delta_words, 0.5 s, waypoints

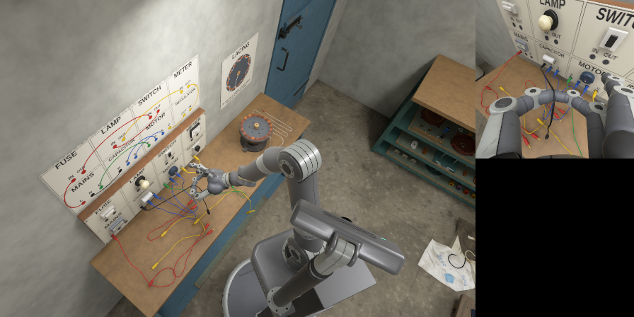R -109 1264 636, -84 54 8, 9 0 100, 0, tips 0 -12 158, 30 95 177, 0 5 160, -30 94 176. Base. Camera 2381, 6 85 53, 100 -7 0

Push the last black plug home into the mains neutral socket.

R right 43 down 33 away 32 ccw 9 tipleft 1 open 1t500516490m500475481 B500500500
